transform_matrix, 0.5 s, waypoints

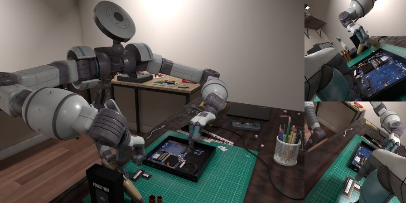R 714 -282 811, -3 4 -100, -34 94 5, 38, tips 21 18 153, 22 99 155, 9 54 93. L 721 30 785, 15 -45 -88, -29 83 -47, 0, tips 29 -55 100, 26 -59 153, 8 -54 93. Base. Camera 1281 -628 1273, -75 59 -31, 62 78 -3
right matrix: -0.940 -0.340 -0.034 0.714 -0.341 0.939 0.041 -0.282 0.018 0.050 -0.999 0.811; gripper: 0.038; thumb: 0.021 0.018 0.153; index: 0.022 0.099 0.155; middle: 0.009 0.054 0.093
left matrix: -0.947 -0.288 0.145 0.721 -0.323 0.834 -0.447 0.030 0.008 -0.470 -0.883 0.785; gripper: 0.000; thumb: 0.029 -0.055 0.100; index: 0.026 -0.059 0.153; middle: 0.008 -0.054 0.093
base: 0.000 0.000 0.000

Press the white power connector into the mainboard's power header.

right index: 0.021 0.099 0.154; middle: 0.009 0.055 0.093
left matrix: -0.946 -0.288 0.145 0.721 -0.323 0.834 -0.447 0.030 0.008 -0.470 -0.883 0.771; thumb: 0.029 -0.055 0.099; middle: 0.008 -0.054 0.094
